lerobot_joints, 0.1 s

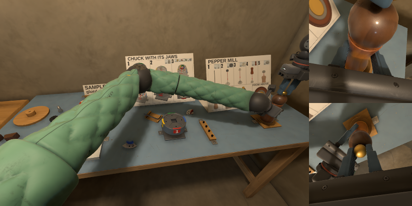R joints 84 62 -69 98 -91 106 -149, 777 -460 1035, 0 0 -100, 8 -100 0, 24. L joints 89 -2 -100 86 -146 36 -113, 779 -460 929, 51 -73 -46, -82 -58 0, 43. Torso joints 579. Base. Head 12 36. Camera 148 12 1354, 79 17 -59, 21 -98 -1
{"right_j1.pos": 84.4, "right_j2.pos": 62.0, "right_j3.pos": -69.1, "right_j4.pos": 98.1, "right_j5.pos": -90.8, "right_j6.pos": 105.8, "right_j7.pos": -149.1, "right_grip.pos": 21, "left_j1.pos": 89.4, "left_j2.pos": -2.1, "left_j3.pos": -99.6, "left_j4.pos": 85.7, "left_j5.pos": -146.0, "left_j6.pos": 35.8, "left_j7.pos": -113.1, "left_grip.pos": 39, "t1.pos": 579.1, "forward.pos": 0.0, "left.pos": 0.0, "turn_left.pos": 0.0, "pan.pos": 11.9, "tilt.pos": 35.7}

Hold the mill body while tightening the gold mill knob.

{"right_j1.pos": 84.3, "right_j2.pos": 62.1, "right_j3.pos": -69.1, "right_j4.pos": 98.2, "right_j5.pos": -90.9, "right_j6.pos": 105.7, "right_j7.pos": -149.1, "right_grip.pos": 0, "left_j1.pos": 89.2, "left_j2.pos": -2.3, "left_j3.pos": -100.0, "left_j4.pos": 85.5, "left_j5.pos": -145.9, "left_j6.pos": 35.8, "left_j7.pos": -113.3, "left_grip.pos": 30, "t1.pos": 578.6, "forward.pos": 0.0, "left.pos": 0.0, "turn_left.pos": 0.0, "pan.pos": 11.9, "tilt.pos": 35.7}
